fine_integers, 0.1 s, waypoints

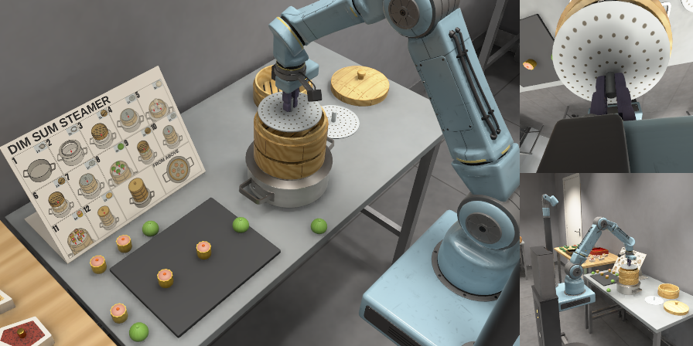R 574 3 249, 0 0 -100, -1 -100 0, 11. Base. Camera -119 817 1085, 49 -51 -70, -72 -70 1
57383,306,24892,31402,-111,-20,1136,0,0,0

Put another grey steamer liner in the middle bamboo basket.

57116,47,22288,31393,-124,9,768,-1,-31,1
